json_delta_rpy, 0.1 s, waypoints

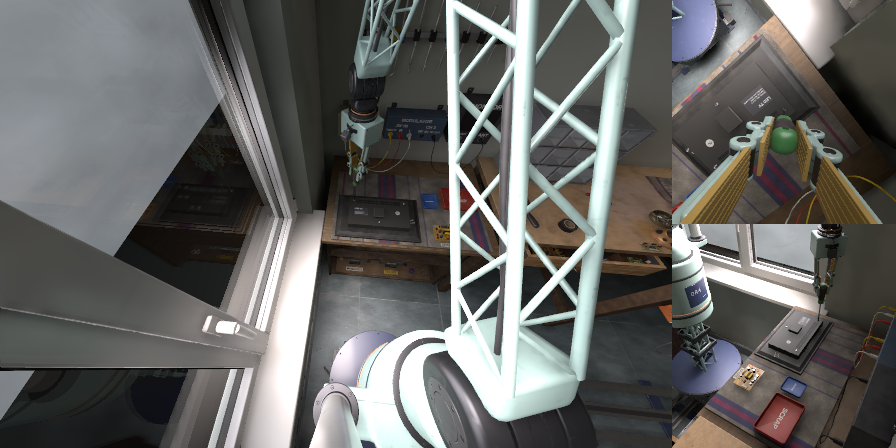R 713 196 242, 0 0 -100, 74 67 0, 31. Camera 50 217 881, 54 5 -84, 9 -100 0

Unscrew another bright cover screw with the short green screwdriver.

{"arm": {"position": {"x": 0.9, "y": 1.1, "z": 4.0}, "rotation": {"roll": 0.2, "pitch": 0.0, "yaw": -34.2}, "grip": 0.00}}
